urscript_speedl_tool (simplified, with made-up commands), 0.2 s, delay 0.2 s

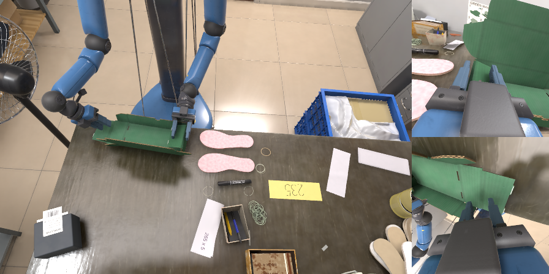R -388 929 546, 48 87 11, -87 49 -7, 36. L -63 901 485, -12 3 -99, -99 -1 12, 47. Base. Camera 973, 4 88 47, 100 -5 0

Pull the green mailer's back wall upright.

right: speedl(in_tool([0.053, -0.037, -0.018, 0.35, -0.19, 1.37]), a=5)
right: rq_move(158)
left: speedl(in_tool([0.000, 0.000, 0.000, 0.00, 0.00, 0.00]), a=5)
left: rq_move(130)
set_base([0.000, 0.000, 0.00])
